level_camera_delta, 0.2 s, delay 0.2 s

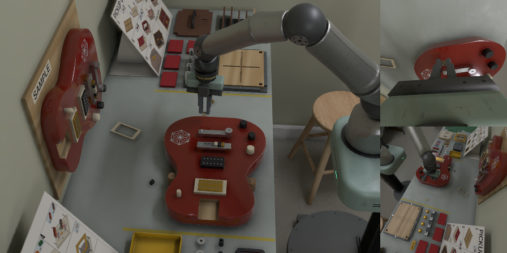R 26 1100 1184, -3 99 -13, 98 0 -20, 13. Base. Camera 1207, -1 70 71, 100 2 0

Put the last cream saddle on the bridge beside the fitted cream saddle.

R506494442499413500487 B500500500
